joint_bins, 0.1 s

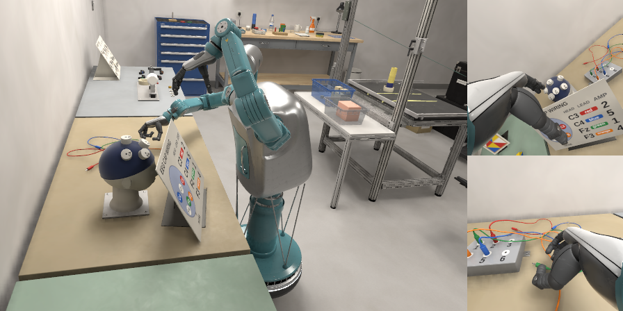R joints 37 65 -30 131 35 -54 98, 550 -226 62, 29 63 -72, 91 -41 1, 17, tips 17 25 106, 17 69 107, 6 44 74. L joints 151 42 -67 103 102 -115 65, 428 194 435, 0 0 -100, -100 0 0, 96, tips 15 12 123, 21 -106 124, 4 -106 125. Torso joints 142. Base. Camera 661 1368 793, -29 -85 -45, -96 28 8

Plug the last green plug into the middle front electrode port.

125 127 127 128 124 129 129 43 128 128 128 128 128 128 128 128 128 128 128 128 128 128 128 128 255 128 128 128 128 128 128 128 128 128 128 128 128 128
